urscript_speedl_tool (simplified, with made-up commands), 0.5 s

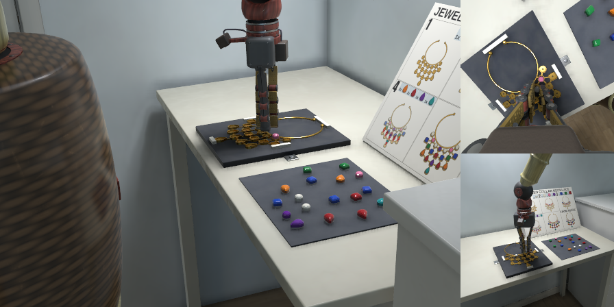R 50 415 1135, 0 100 0, -23 0 -97, 11. Camera 1246, -2 39 92, 100 6 0

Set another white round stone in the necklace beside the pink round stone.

speedl(in_tool([0.001, 0.000, 0.025, 0.00, 0.00, 0.00]), a=5)
rq_move(255)
